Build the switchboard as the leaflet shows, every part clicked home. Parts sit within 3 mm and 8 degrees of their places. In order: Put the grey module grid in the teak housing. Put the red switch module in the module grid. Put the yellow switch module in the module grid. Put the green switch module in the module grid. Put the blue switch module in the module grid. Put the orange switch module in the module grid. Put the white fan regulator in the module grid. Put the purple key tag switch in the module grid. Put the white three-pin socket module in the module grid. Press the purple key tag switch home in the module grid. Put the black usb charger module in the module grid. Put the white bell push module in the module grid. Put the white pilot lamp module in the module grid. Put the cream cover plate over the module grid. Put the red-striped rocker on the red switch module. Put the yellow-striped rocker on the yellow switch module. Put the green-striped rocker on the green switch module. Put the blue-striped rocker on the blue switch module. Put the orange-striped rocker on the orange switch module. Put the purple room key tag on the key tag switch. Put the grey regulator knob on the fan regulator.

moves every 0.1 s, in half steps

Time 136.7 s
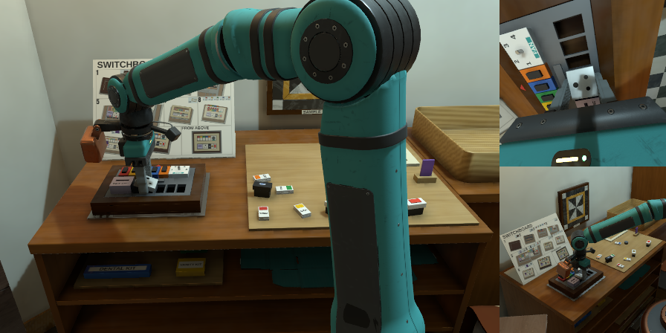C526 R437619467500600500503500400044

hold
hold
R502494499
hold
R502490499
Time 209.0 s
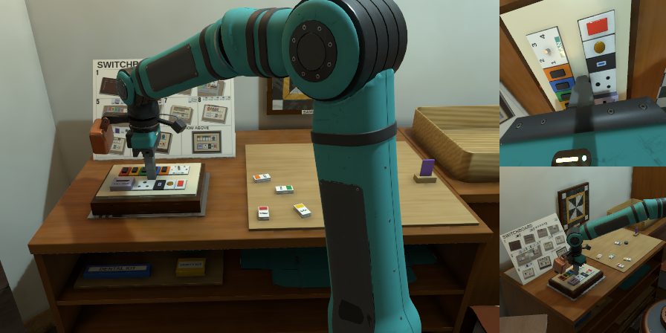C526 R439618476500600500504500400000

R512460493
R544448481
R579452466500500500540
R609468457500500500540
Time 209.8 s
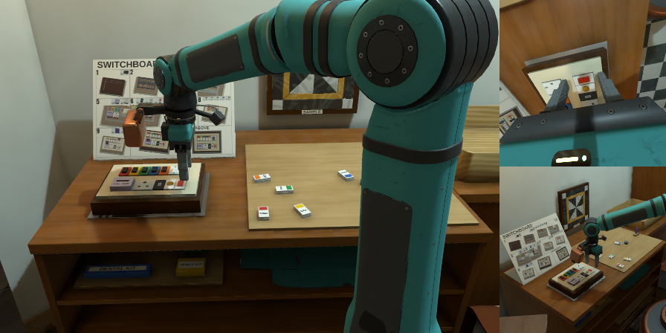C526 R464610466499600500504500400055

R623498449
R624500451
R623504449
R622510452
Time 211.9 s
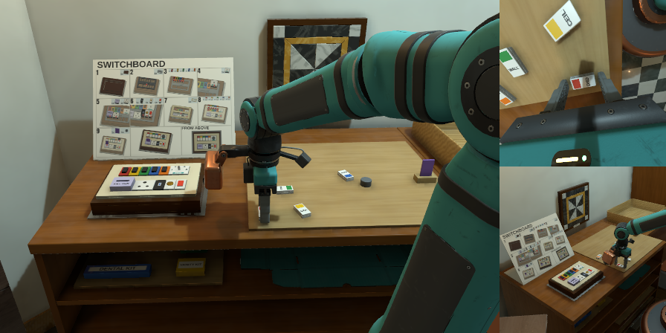C526 R507627450500600500504500400055

R499498498500500500460
R499498498500500500460
R499498498500500500460
R501498497500500500490
R501498497500500500490
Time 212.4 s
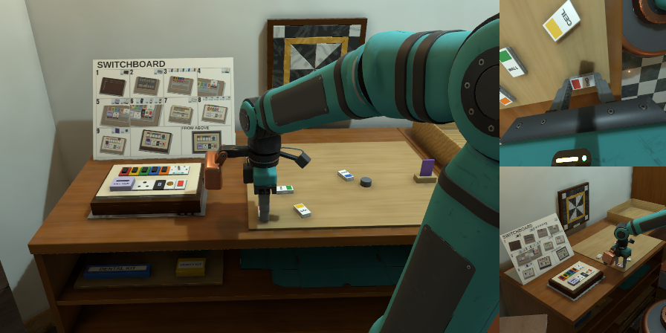C526 R507627450500600500504500400042

R502498499500500500490
hold
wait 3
R496470500
R486442503
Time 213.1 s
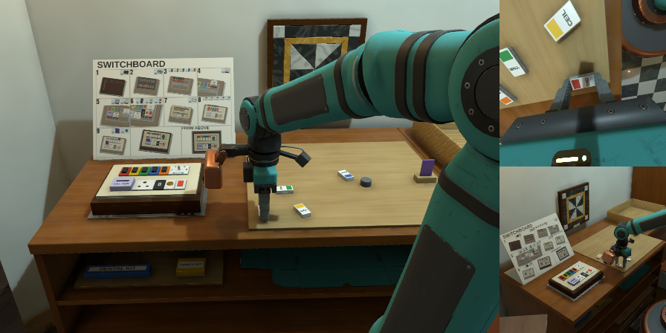C526 R507625450500600500504500400042

R458418516
R428416528
R397430540500500500500
R380448547
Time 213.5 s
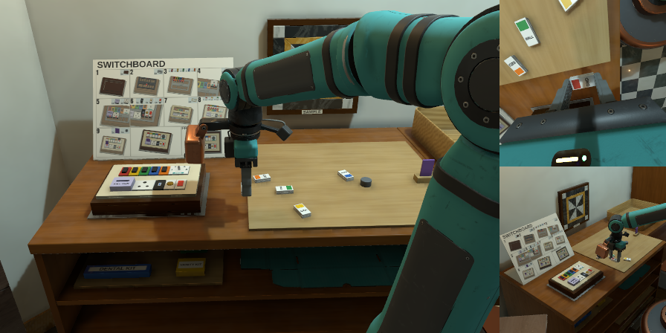C526 R495612455501600500504500400042

R368466551
R365476553
R365486553
R365490553
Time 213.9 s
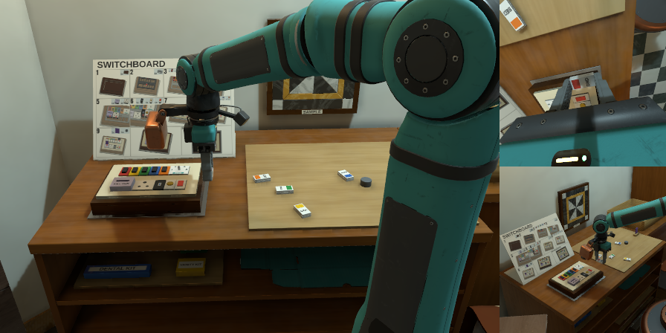C526 R473609464501600500504500400042

R365496553
R364498551
R364500551
R365498553
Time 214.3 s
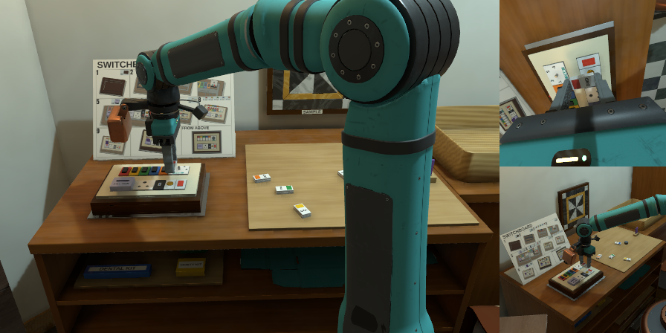C526 R450608472501600500504500400042

R365498553
R368500554
R378506548
R395512541
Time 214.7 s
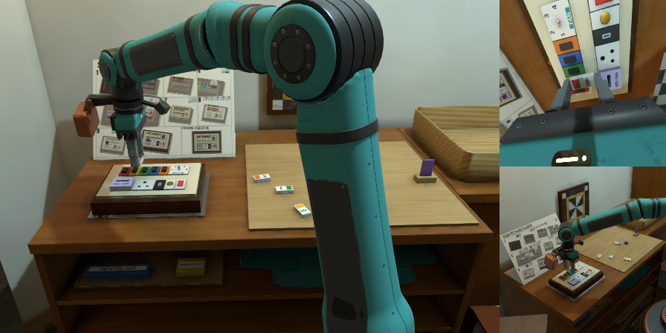C526 R428609481501600500504500400042

R428520528
R458522516
R482518505
hold
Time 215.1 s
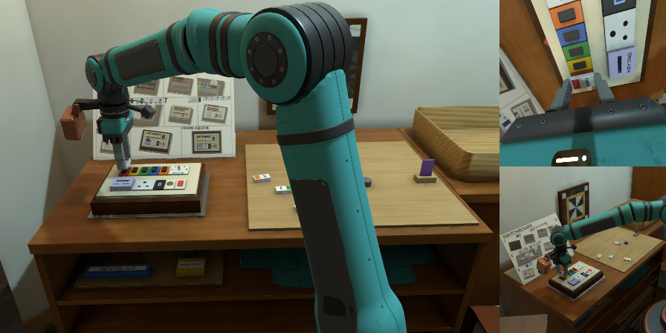C526 R420613484500600500504500400042

hold
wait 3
R502498499
R502504499
R502508499
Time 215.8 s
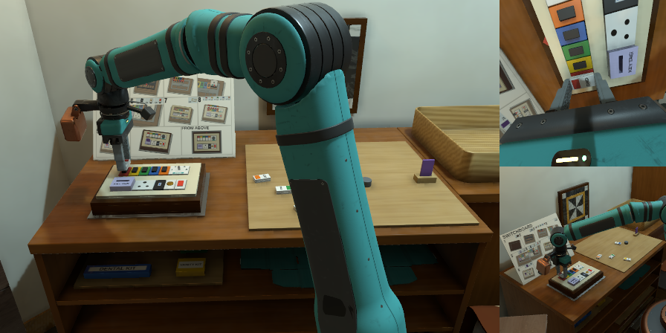C526 R420614484500600500504500400042

R501516497
R501518497
R501514497
hold
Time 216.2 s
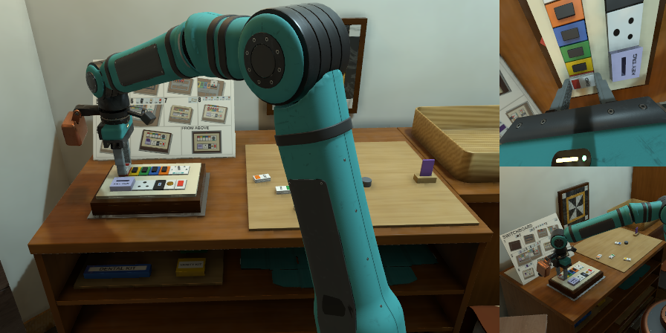C526 R420616484500600500504500400042

hold
R502508499
R502514499
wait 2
R501508497
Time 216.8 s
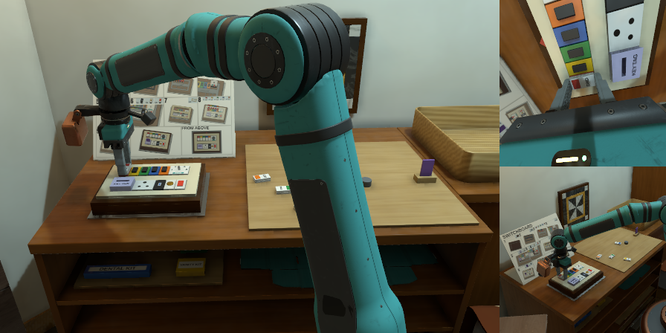C526 R420616484500600500504500400042

R501502497
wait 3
R502496499
R502492499
hold
hold
R501492497501500502510
hold
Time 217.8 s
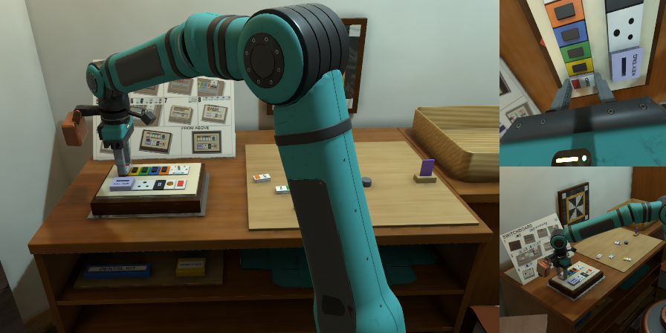C526 R420616484500600500504500400048

hold
hold
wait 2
R515478494
R531462490
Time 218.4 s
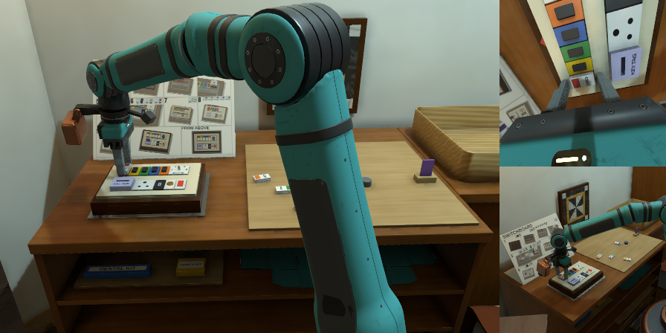C526 R420616484500600500504500400052

R566456480500498500500
R597466470500496500503
R621482464500492500500
R630490459500490500500
